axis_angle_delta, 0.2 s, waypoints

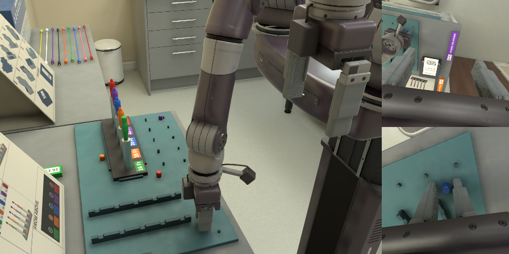R 348 91 31, -1 -1 -100, 17 99 -1, 28. L 269 277 406, 0 1 -100, 0 100 1, 94. Base. Camera 556 636 644, -26 -80 -54, -95 30 1

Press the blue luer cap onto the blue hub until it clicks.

right position: 0.0 0.1 -0.6; rotation: 0.68 -0.73 -0.03 0.2
left rotation: 0.73 -0.69 -0.01 0.1
base: 0.0 0.0 0.0
